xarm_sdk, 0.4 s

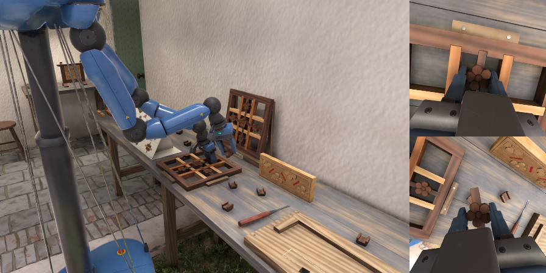R 592 -216 180, 35 0 -94, 75 -59 28, 42. L 600 23 23, 34 10 -94, 26 -97 -1, 42. Base. Camera 102 -1336 714, 30 88 -36, 95 -33 -1
right.set_servo_cartesian([592.3, -215.7, 179.8, 163.3, -12.2, 55.4])
right.set_gripper_position(381)
left.set_servo_cartesian([599.7, 23.1, 23.3, -179.5, -20.4, 14.7])
left.set_gripper_position(381)
base.move(0.0, 0.0, 0.0)

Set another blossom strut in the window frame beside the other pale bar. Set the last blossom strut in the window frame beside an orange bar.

right.set_servo_cartesian([592.6, -215.4, 179.8, 163.3, -12.2, 55.4])
right.set_gripper_position(294)
left.set_servo_cartesian([599.9, 23.1, 22.0, -179.5, -20.3, 14.6])
left.set_gripper_position(517)
base.move(0.1, 0.1, 0.0)
